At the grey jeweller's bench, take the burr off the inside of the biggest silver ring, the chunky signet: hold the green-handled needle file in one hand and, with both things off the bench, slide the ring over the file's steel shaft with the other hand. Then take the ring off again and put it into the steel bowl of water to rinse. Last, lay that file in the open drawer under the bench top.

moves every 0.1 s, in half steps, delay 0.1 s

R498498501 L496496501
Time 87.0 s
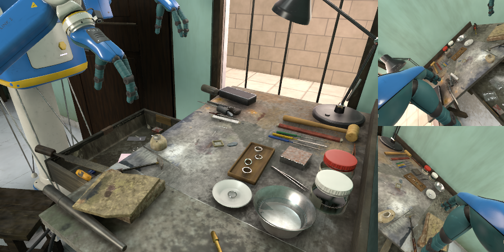C529 R456553388500600500583500444096t515488623i521606624m504606625e371547371 L482539496500600500417500556096t515512623i521394624m504394625e432474587

Lm500502500
L498498501i498500500m500519499
L498498501i496500500m500544485
Li495500500m501556462
Lm502543456
Li498500500m502519467
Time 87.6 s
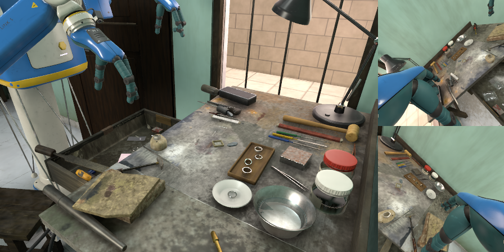C529 R456553388500600500583500444096t515488623i521606624m504606625e371547371 L482539496500600500417500556073t515512623i517395624m505452592e432474587

Lm501505486
Lm500502493
Lm500500495
Rm500498500
Ri498500500m500481499
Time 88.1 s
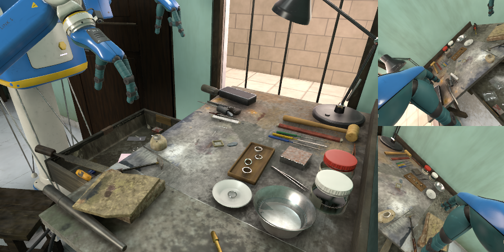C529 R456553388500600500583500444096t515488623i521606624m504606625e371547371 L482539496500600500417500556072t515512623i516395624m506456574e432474587

Ri496500500m500456485
Ri495500500m501444462
Rm502457456
Ri498500500m502480467
Rm501495486
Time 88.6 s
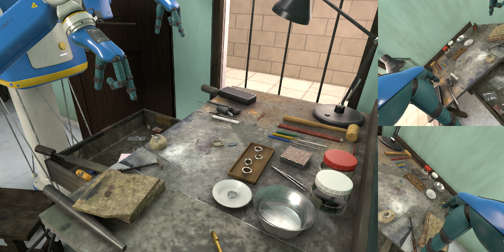C529 R456553388500600500583500444071t515488623i516604624m506544582e371547371 L482539496500600500417500556072t515512623i516395624m506456574e432474587

Rm501498493
Rm500500495
hold
L500496500
L504496501496500501500e510516507
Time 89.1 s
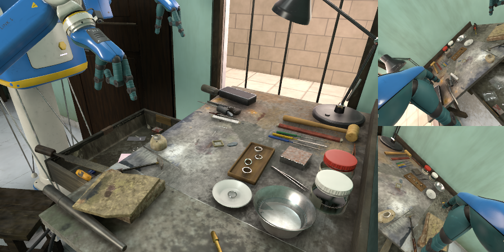C529 R456553388500600500583500444072t515488623i516605624m506543574e371547371 L482539496500600500417500556072t515512623i516395624m506456574e432474587

L511498501494502500500e517528514
L515500500492502500500e524540518
R498496501 L518504499492504502500e530548518
L521506494490504503500e538560518
L524512489488506503500e544572516
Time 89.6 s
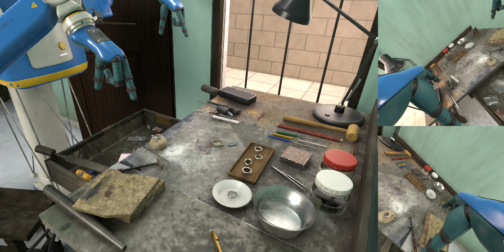C529 R456553388500600500583500444072t515488623i516605624m506543574e371547371 L486540495498600493419502558072t515512623i516395624m506456574e438484591

L526516482488508503500
L524524474489512505500e557590502
L521530465489512505500e560594491
L513536452491516505500e562596478
L505542438493520506500e567598464
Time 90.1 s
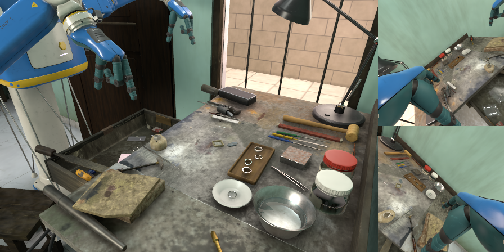C529 R456553388500600500583500444072t515488623i516605624m506543574e371547371 L492547487492598484425505566072t515512623i516395624m506456574e452506590

L499544425493522506500
L489546412495524504500
L477546398498528501500
L464542390500532500500
L454536384501534498500
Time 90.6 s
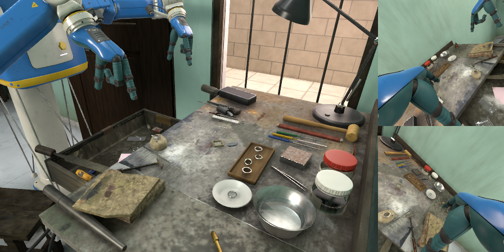C529 R456553388500600500583500444072t515488623i516605624m506543574e371547371 L489560464485598484442504581072t515512623i516395624m506456574e468529572

L441532382502536493500
L434528386504536491500
L425524392505536490500
L421520398505536488500
L420516409504534486500
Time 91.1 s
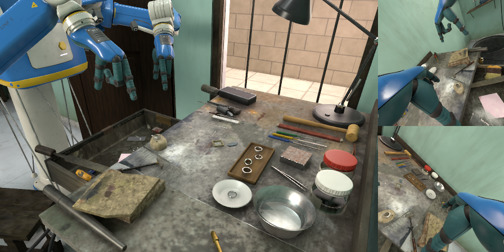C529 R456553388500600500583500444072t515488623i516605624m506543574e371547371 L473568436488599493471503596072t515512623i516395624m506456574e477540543

L423514420504530486500
L429510433505528488500
L436508445503524489500
L449504459504518491500
L458504470502514491500
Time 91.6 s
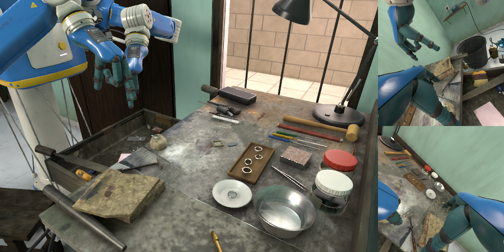C529 R456553388500600500583500444072t515488623i516605624m506543574e371547371 L456571419497600500494500600072t515512623i516395624m506456574e477541522

L472500481500510494500
L485500492
L496496499500502500500
hold
hold
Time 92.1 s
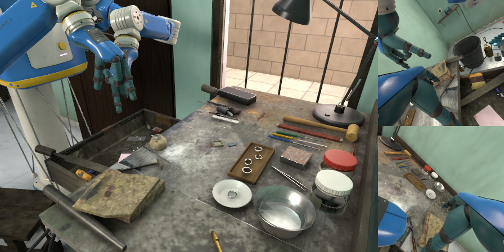C529 R456553388500600500583500444072t515488623i516605624m506543574e371547371 L453571416500600500499500600072t515512623i516395624m506456574e476541518

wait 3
L499496502
hold
hold
L499496502
hold
hold
B501502500
B506508498
B514517496
